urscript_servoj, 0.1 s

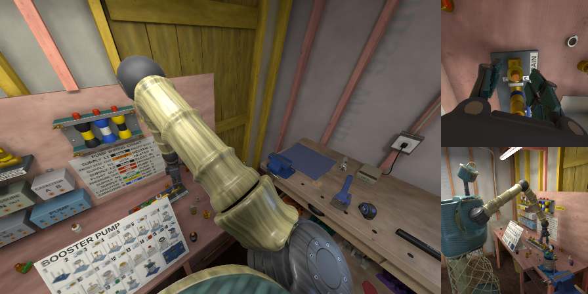R joints 121 2 -15 99 28 -26 83, 735 -371 88, -1 0 -100, -88 47 1, 56. Torso joints 757. Base. Head -49 35. Camera 108 -67 822, 53 -62 -58, -76 -65 0
servoj([2.1079, 0.0369, -0.2569, 1.7243, 0.4810, -0.4461, 1.4539])
rq_move(128)
set_torso([0.757])
set_base([0.000, 0.000, 0.0000])
set_head([-0.8594, 0.6185])

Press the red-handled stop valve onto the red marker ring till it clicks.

servoj([2.1253, 0.0525, -0.2783, 1.6913, 0.4495, -0.4951, 1.4208])
set_base([0.000, 0.000, -0.0003])
set_head([-0.8584, 0.6185])
